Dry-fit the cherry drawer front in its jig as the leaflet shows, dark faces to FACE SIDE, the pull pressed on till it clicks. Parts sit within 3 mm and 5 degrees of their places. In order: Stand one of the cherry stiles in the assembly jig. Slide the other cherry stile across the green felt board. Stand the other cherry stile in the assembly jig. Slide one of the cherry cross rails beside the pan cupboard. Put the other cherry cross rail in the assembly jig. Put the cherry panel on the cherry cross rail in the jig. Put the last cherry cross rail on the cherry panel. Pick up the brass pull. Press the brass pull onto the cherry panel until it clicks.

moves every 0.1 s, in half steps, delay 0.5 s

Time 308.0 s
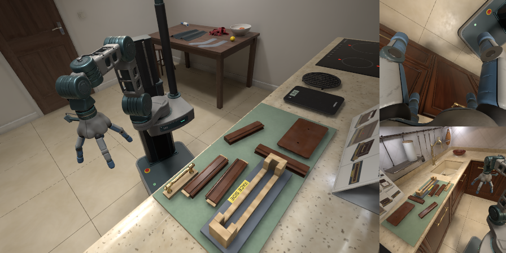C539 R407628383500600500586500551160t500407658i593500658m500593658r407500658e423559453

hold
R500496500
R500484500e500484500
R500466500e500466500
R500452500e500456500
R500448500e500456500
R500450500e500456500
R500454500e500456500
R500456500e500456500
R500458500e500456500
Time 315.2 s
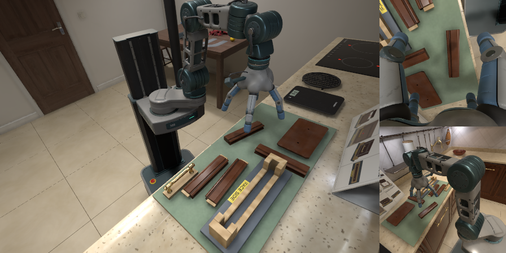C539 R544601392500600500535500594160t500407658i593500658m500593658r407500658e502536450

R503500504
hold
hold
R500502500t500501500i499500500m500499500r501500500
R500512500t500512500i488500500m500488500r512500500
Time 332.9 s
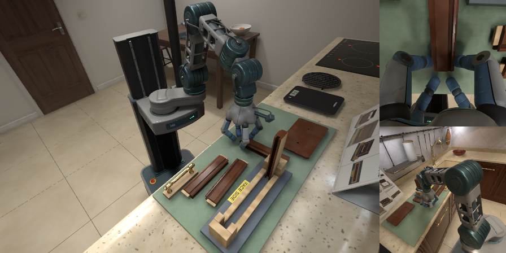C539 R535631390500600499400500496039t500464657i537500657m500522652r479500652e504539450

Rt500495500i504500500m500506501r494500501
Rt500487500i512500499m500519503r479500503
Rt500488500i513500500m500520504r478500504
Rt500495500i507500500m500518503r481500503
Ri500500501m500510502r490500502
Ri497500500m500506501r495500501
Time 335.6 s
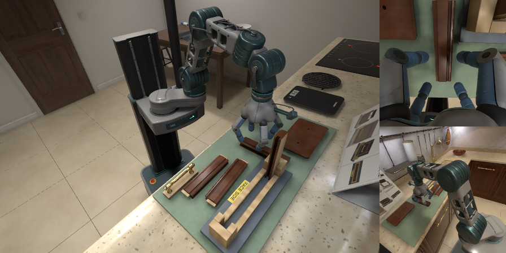C539 R546622380501600500400501496077t500451657i549500657m500548657r452500657e509541440

R498530500
R500522500
R500514500
hold
hold
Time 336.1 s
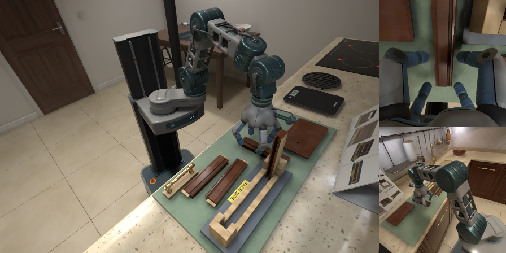C539 R546627380500600500400500496077t500451657i549500657m500548657r452500657e510542439

hold
Rt500504500i495500500m500495500r505500500
hold
Rt500504500m500495500r505500500
Rt500504500i495500500m500495500r505500500
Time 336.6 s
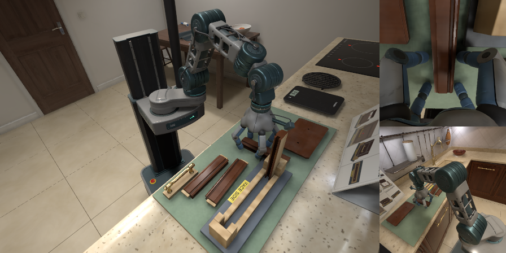C539 R546631380500600500400500496077t500451657i549500657m500548657r452500657e511543438

Rt500504500i495500500m500495500r505500500
Rt500504500m500495500r505500500
Rt500504500i495500500m500495500r505500500
Rt500504500i495500500m500501500r500500499
Rt500501500i501500500m500501500r499500500
Rt500502499i496500498m500494498r507500498
Rt500505499i490500497m500487497r513500497
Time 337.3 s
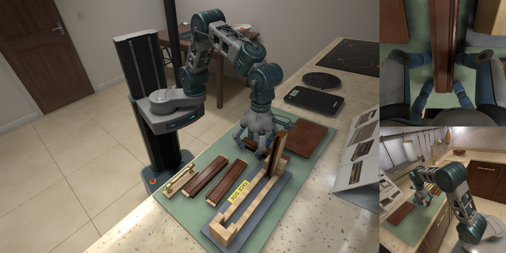C539 R546631380500600500400500496064t500458657i542500657m500541657r459500657e511543438

Rt500508497i485500495m500483495r516500495
R500494500m500486496r514500496
R500486500500498500500i488500497
R495474497498492498500t500507498i489500497
R487460492493482495500
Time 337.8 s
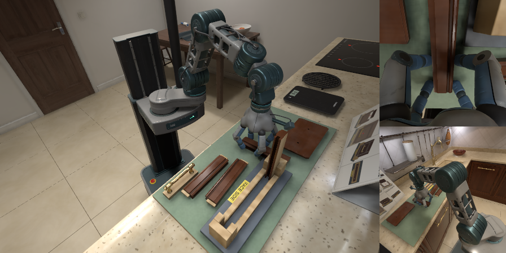C539 R546631380500600500400500496060t500461657i540500657m500540657r460500657e511543438

R475450483489468491500
R464444475482452488500
R455444468476436487500
R449446465470426488500
R446450461466424490500
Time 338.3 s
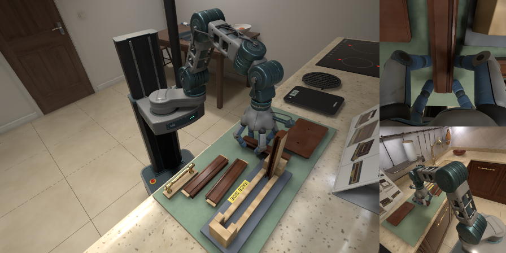C539 R545628380501600499400501492056t500462656i537500657m500537657r463500657e509541440

R444450459463424495500
R444450459459424498500
R444450459456424500500
R448452457452426503500
R453456452450430507500
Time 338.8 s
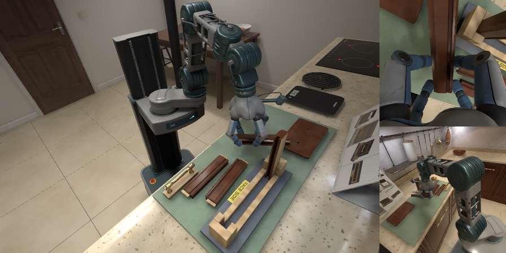C539 R536615373514598485414504448056t500462656i537500657m500537657r463500657e500537448

R460460445447432509500
R471466433445434512500
R481472422441438514500
R492476414438442517500
R496478412436444519500e481514436
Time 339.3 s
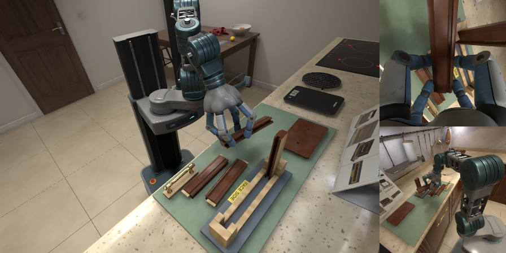C539 R523601361533587464466475409056t500462656i537500657m500537657r463500657e493535454

R498478409434448521500
R498480409431452524500
R497480406427456526500
R499484407429462526500
R502486413433468525500
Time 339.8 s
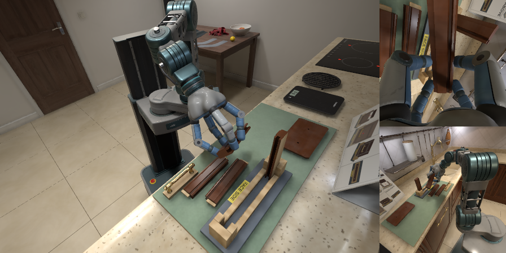C539 R516592343549569447523432431056t500462656i537500657m500537657r463500657e488535444

R505492423440474522500
R507502436454482516500
R510508456471490510500
R511510474485496506500
R506510487
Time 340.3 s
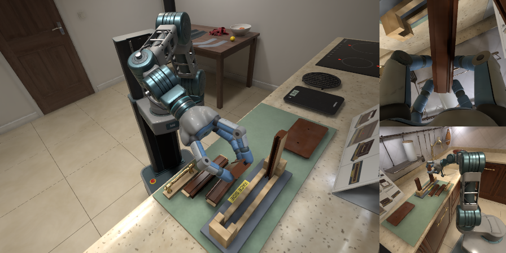C539 R516586319561545436558418497056t500462656i537500657m500537657r463500657e482540424

hold
hold
hold
hold
R500504500
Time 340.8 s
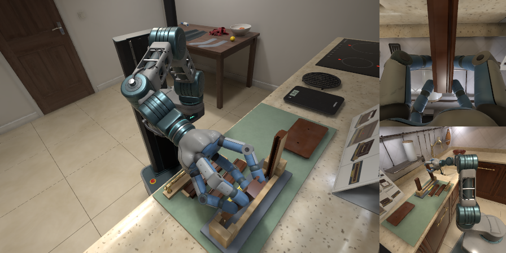C539 R518586304566531432566433534056t500462656i537500657m500537657r463500657e478547411

R498508498498500498500
R496512499495500495500
R492516503493500491500
R487514510488500486500
R482508517481500480500
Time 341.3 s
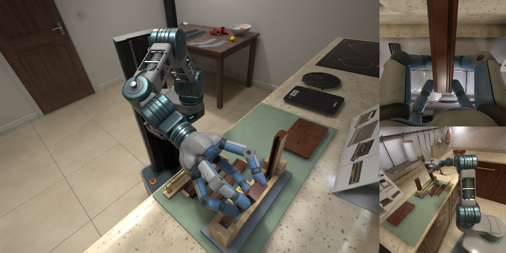C539 R518587303566530431566433534056t500462656i537500657m500537657r463500657e478547411

R478506519479500479500m499487496r514499495
R478506519479500479500
R482510517483498482500
R487516512488498487500
R493524507493500493500
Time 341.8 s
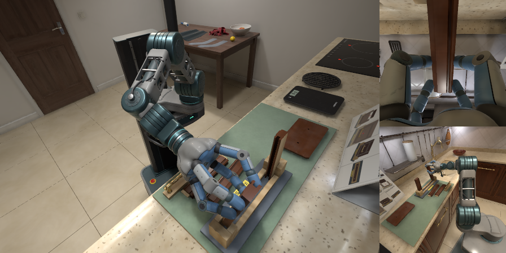C539 R516590305568520429561431539056t500462656i536500656m500537657r463500657e476549409

R496528503
R498528500
R495528497500498498500
R495526497
R498524498
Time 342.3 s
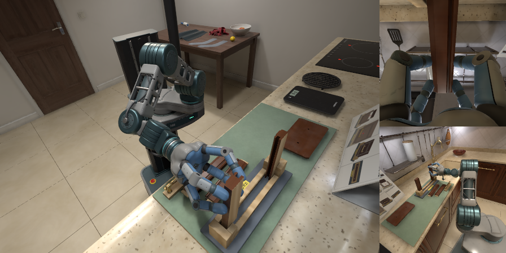C539 R511593309569500428551429549055t500462656i536500656m500537657r463500657e469557405

R500516500
R500510500
R500506500
hold
hold
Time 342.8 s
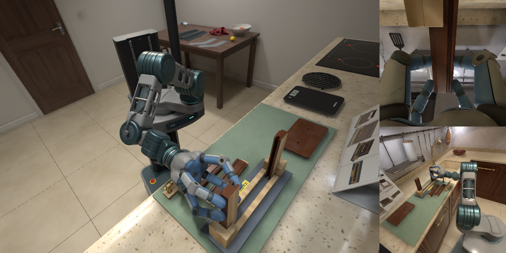C539 R510599308570498428550429550055t500462656i536500656m500537657r463500657e467561402

Rt500503499i495500499m500493498r507500498
Rt500501500i501500500m500499500r501500500
Rt500498500i502500500m500502500r498500500
Rt500496500i504500500m500504500r496500500
Rt500491500i509500500m500510500r490500500
Rt500489501i511500501m500511500r490500500
Rt500494501i508500501m500508500r493500500
Ri503500500m500503500r498500500
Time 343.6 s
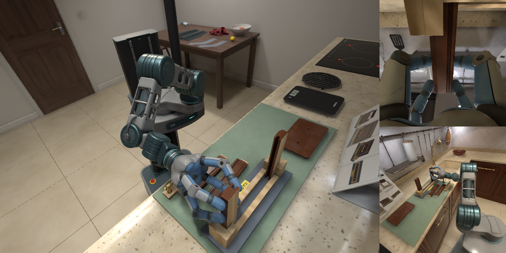C539 R510601309570498428550429550057t500462656i537500657m500537657r462500657e467563401

Rt500501500
hold
hold
R496494503
R491488507503500504500
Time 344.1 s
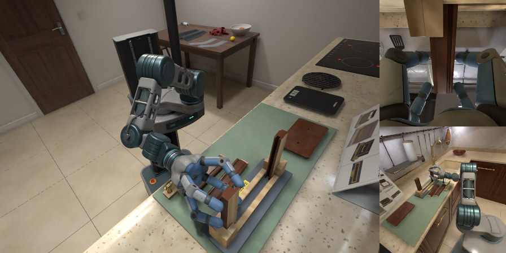C539 R510601309570498428550429550079t500451657i548500657m500549657r452500657e466563401

R484476516507500509500
R479466523514500514500
R472460528523500523500
R470462530533498532500
R470476532542494539500
R474494530550492542500
R476518528554488541500
